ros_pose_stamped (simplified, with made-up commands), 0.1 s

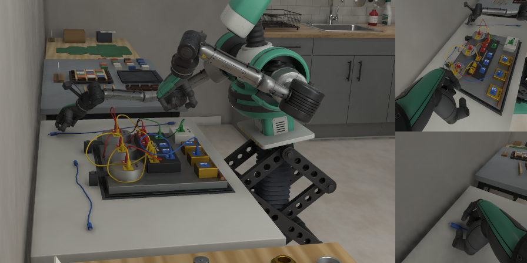R 725 -287 20, 53 11 -84, 21 -98 0, 12, tips 18 28 107, 17 66 108, 7 44 74, -10 40 66, -21 39 59. L 401 368 261, -42 -13 -90, -73 63 25, 12, tips 17 -28 106, 18 -66 107, 7 -44 74, -10 -40 66, -21 -39 60. Base. Camera 763 1915 680, -24 -93 -29, -97 24 4
right_pose: {position: {x: 0.7255, y: -0.2870, z: 0.0202}, orientation: {x: -0.955, y: -0.099, z: -0.280, w: 0.031}}
right_gripper: {position: 0.0116}
right_thumb: {thumb_x: 0.0177, thumb_y: 0.0282, thumb_z: 0.1066}
right_index: {index_x: 0.0174, index_y: 0.0658, index_z: 0.1076}
right_middle: {middle_x: 0.0065, middle_y: 0.0437, middle_z: 0.0742}
right_ring: {ring_x: -0.0097, ring_y: 0.0403, ring_z: 0.0655}
right_little: {little_x: -0.0212, little_y: 0.0389, little_z: 0.0595}
left_pose: {position: {x: 0.4009, y: 0.3681, z: 0.2607}, orientation: {x: 0.426, y: -0.877, z: -0.034, w: 0.221}}
left_gripper: {position: 0.0117}
left_thumb: {thumb_x: 0.0170, thumb_y: -0.0280, thumb_z: 0.1060}
left_index: {index_x: 0.0178, index_y: -0.0656, index_z: 0.1074}
left_middle: {middle_x: 0.0066, middle_y: -0.0437, middle_z: 0.0744}
left_ring: {ring_x: -0.0096, ring_y: -0.0400, ring_z: 0.0658}
left_little: {little_x: -0.0209, little_y: -0.0386, little_z: 0.0597}
base: {forward: 0.0000, left: 0.0000, turn_left: 0.000}

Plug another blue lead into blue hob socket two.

right_pose: {position: {x: 0.7267, y: -0.2867, z: 0.0188}, orientation: {x: -0.955, y: -0.099, z: -0.279, w: 0.031}}
right_thumb: {thumb_x: 0.0177, thumb_y: 0.0281, thumb_z: 0.1066}
right_index: {index_x: 0.0173, index_y: 0.0659, index_z: 0.1083}
right_middle: {middle_x: 0.0065, middle_y: 0.0438, middle_z: 0.0744}
right_ring: {ring_x: -0.0098, ring_y: 0.0403, ring_z: 0.0652}
right_little: {little_x: -0.0210, little_y: 0.0389, little_z: 0.0595}
left_pose: {position: {x: 0.4010, y: 0.3680, z: 0.2606}, orientation: {x: 0.426, y: -0.877, z: -0.034, w: 0.221}}
left_thumb: {thumb_x: 0.0169, thumb_y: -0.0272, thumb_z: 0.1060}
left_index: {index_x: 0.0178, index_y: -0.0662, index_z: 0.1072}
left_middle: {middle_x: 0.0066, middle_y: -0.0437, middle_z: 0.0746}
left_ring: {ring_x: -0.0096, ring_y: -0.0400, ring_z: 0.0656}
left_little: {little_x: -0.0210, little_y: -0.0391, little_z: 0.0594}
